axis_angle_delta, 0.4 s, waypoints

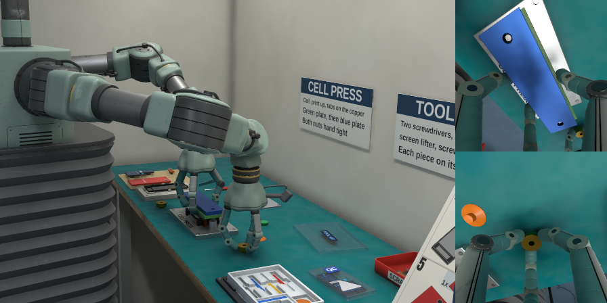R 394 -395 817, 0 0 -100, -89 -45 0, 24, tips 0 -20 145, 17 10 145, -18 10 146. L 394 -183 852, 1 0 -100, 99 -16 1, 64, tips 0 47 147, 31 -19 146, -30 -20 146. Base. Camera -292 -1361 1290, 54 82 -22, 84 -55 1

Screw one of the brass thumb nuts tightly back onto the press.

right position: 0.0 0.0 0.0; gripper: 0.9; thumb: 0.0 0.9 -0.4; index: -1.1 -0.6 -0.6; middle: 1.2 -0.7 -0.5
left position: 0.0 0.0 -1.1; rotation: -0.30 -0.93 0.20 0.1; gripper: 6.2; thumb: 0.0 0.1 0.0; index: 0.1 0.0 0.0; middle: -0.1 0.0 0.0
base: 0.0 0.0 0.0
